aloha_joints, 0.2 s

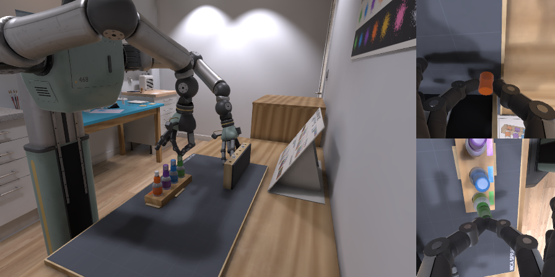R joints 104 -1 -109 96 -68 19 8, 419 77 142, -13 1 -99, -99 1 13, 0, tips 0 -8 144, 23 84 143, 0 3 146, -23 86 142. L joints 94 65 -121 104 -44 -12 25, 552 361 42, 34 -10 -94, 17 98 -4, 13, tips 0 17 144, 23 -78 145, 0 -14 146, -23 -88 141. Torso joints 754. Base. Camera 815 -634 440, -36 89 -29, 92 38 2
[1.637, 1.137, -2.105, 1.817, -0.759, -0.207, 0.438, 0.11, 0.000, 0.017, 0.144, 0.023, -0.078, 0.145, 0.000, -0.014, 0.146, -0.023, -0.088, 0.141, 1.812, -0.023, -1.902, 1.671, -1.187, 0.327, 0.136, 0.00, 0.000, -0.008, 0.144, 0.023, 0.084, 0.143, 0.000, 0.003, 0.146, -0.023, 0.086, 0.142, 0.754, 0.000, 0.000, 0.000]

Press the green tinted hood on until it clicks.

[1.689, 1.176, -2.081, 1.886, -0.834, -0.206, 0.448, 0.00, 0.000, 0.010, 0.141, 0.023, -0.077, 0.145, 0.000, -0.001, 0.141, -0.023, -0.089, 0.140, 1.814, -0.020, -1.900, 1.674, -1.189, 0.328, 0.137, 0.00, 0.000, -0.016, 0.143, 0.023, 0.097, 0.134, 0.000, 0.011, 0.144, -0.023, 0.098, 0.134, 0.754, 0.000, 0.000, 0.000]
